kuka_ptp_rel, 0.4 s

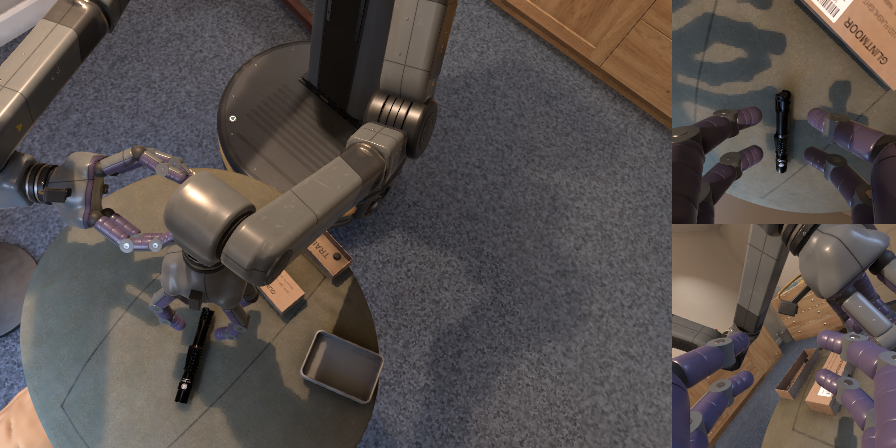R joints 49 -10 -22 46 101 -102 35, 596 218 155, -57 82 0, 71 49 -50, 66, tips 22 -43 176, 22 42 176, -22 43 176, -22 -42 176. L joints 23 20 7 96 -164 108 115, 673 346 72, 23 5 -97, -51 86 -8, 43, tips 22 32 176, 22 -31 176, -22 -31 176, -22 31 176. Torso joints 538. Camera 731 563 894, -35 -19 -92, -67 74 10

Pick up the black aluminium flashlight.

R: PTP_REL {A1 0.09, A2 -0.04, A3 0.01, A4 -0.13, A5 0.00, A6 -0.01, A7 0.00}
R: GRIP(66.3)
L: PTP_REL {A1 5.40, A2 2.84, A3 -4.69, A4 -9.32, A5 3.66, A6 2.06, A7 1.48}
L: GRIP(35.7)
L: SET_thumb({thumb_x 0.0, thumb_y -3.0, thumb_z -0.4})
L: SET_index({index_x 0.0, index_y 3.9, index_z -0.6})
L: SET_middle({middle_x 0.0, middle_y 3.9, middle_z -0.6})
L: SET_ring({ring_x 0.0, ring_y -3.9, ring_z -0.6})
